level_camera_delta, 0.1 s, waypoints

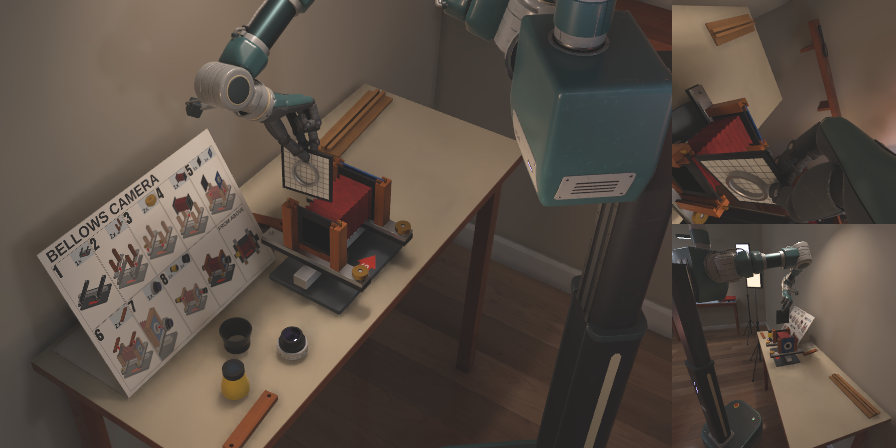R -51 967 1259, 47 86 -20, 41 -1 91, 0, tips 15 38 124, 23 53 126, 6 53 125, -10 43 56, -22 41 51. Base. Camera 1293, 0 67 74, 100 0 0

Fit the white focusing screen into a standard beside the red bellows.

R505531489500521500500t502513495i499493496m499494497r500500500l501499501 B500500500
